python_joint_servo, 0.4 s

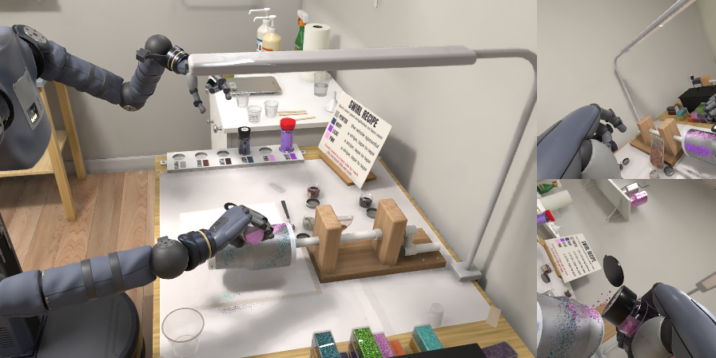R joints 11 57 -15 95 -45 15 78, 624 -356 173, 81 12 -58, 42 58 70, 0, tips 15 40 121, 21 49 123, 4 42 120, -13 48 122, -28 45 107. L joints 49 21 -35 117 39 -66 33, 558 -18 332, 32 -52 -79, -74 38 -56, 47, tips 15 -4 123, 15 -89 124, 6 -43 74, -10 -41 66, -21 -39 60. Torso joints 661. Base. Camera 479 -1081 811, 17 81 -56, 98 -19 3
right.servo_j([0.187, 0.998, -0.255, 1.653, -0.782, 0.264, 1.357])
right.gripper.move(0.000)
right.move_thumb(0.015, 0.040, 0.121)
right.move_index(0.021, 0.049, 0.123)
right.move_middle(0.004, 0.042, 0.120)
right.move_ring(-0.013, 0.048, 0.122)
right.move_little(-0.028, 0.045, 0.107)
left.servo_j([0.853, 0.359, -0.604, 2.045, 0.676, -1.152, 0.572])
left.gripper.move(0.047)
left.move_thumb(0.015, -0.004, 0.123)
left.move_index(0.015, -0.089, 0.124)
left.move_middle(0.006, -0.043, 0.074)
left.move_ring(-0.010, -0.041, 0.066)
left.move_little(-0.021, -0.039, 0.060)
torso.move(0.661)
base.move(0.000, 0.000, 0.000)

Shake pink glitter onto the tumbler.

right.servo_j([0.071, 1.022, -0.173, 1.713, -0.655, 0.261, 1.446])
right.move_thumb(0.013, 0.065, 0.110)
right.move_index(0.019, 0.033, 0.115)
right.move_middle(0.005, 0.040, 0.119)
right.move_little(-0.024, 0.044, 0.106)
left.servo_j([0.853, 0.359, -0.604, 2.045, 0.675, -1.152, 0.572])
left.move_index(0.015, -0.089, 0.125)
left.move_ring(-0.010, -0.041, 0.065)
